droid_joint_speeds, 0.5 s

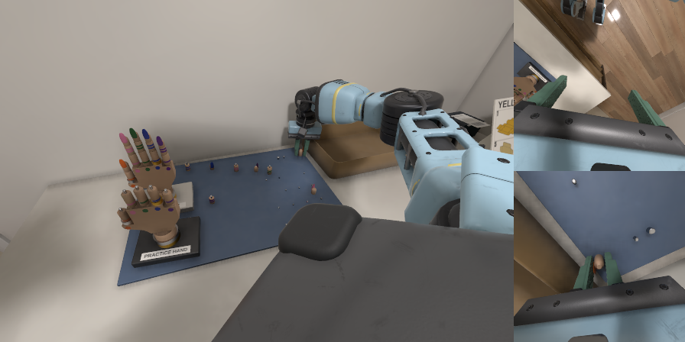R joints 115 77 -100 59 -84 77 -142, 448 -696 23, 1 0 -100, 83 55 0, 20. L joints 142 40 -62 119 130 -115 93, 322 174 366, 0 0 -100, 0 100 0, 110. Torso joints 376. Base. Head -52 40. Camera 177 -67 487, 47 -61 -64, -79 -61 0

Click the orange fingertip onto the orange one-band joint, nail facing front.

[0.11, 0.02, 0.06, 0.08, -0.08, 0.14, 0.16, 1.00, 0.00, 0.00, 0.00, 0.00, 0.00, 0.00, 0.00, 0.00, 0.000, 0.000, 0.000, 0.000, 0.00, 0.00]
